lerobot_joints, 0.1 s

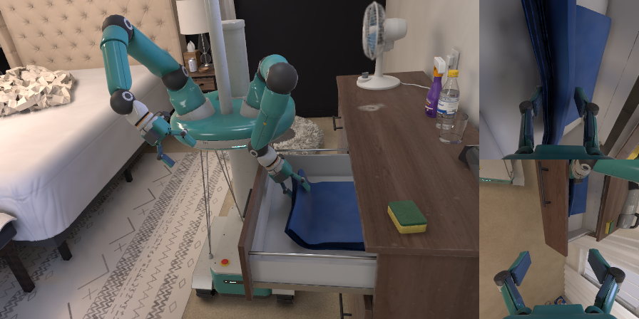R joints -5 39 98 29 45 -16, 518 -32 986, 0 64 -77, 0 77 64, 96. L joints 7 70 130 -110 61 113, 321 299 718, 0 59 -80, 0 80 59, 55. Torso joints 583. Camera 1422 364 1480, -85 -21 -48, -18 98 -12
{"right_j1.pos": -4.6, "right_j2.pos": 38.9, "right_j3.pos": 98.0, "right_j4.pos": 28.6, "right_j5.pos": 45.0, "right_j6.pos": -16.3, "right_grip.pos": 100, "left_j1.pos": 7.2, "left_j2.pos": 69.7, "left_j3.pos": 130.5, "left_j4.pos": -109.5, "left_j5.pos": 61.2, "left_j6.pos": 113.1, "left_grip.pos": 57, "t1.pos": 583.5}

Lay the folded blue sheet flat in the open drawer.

{"right_j1.pos": -4.7, "right_j2.pos": 39.0, "right_j3.pos": 98.0, "right_j4.pos": 28.5, "right_j5.pos": 44.9, "right_j6.pos": -16.2, "right_grip.pos": 100, "left_j1.pos": 7.9, "left_j2.pos": 70.2, "left_j3.pos": 130.0, "left_j4.pos": -109.7, "left_j5.pos": 62.1, "left_j6.pos": 112.6, "left_grip.pos": 47, "t1.pos": 583.5}
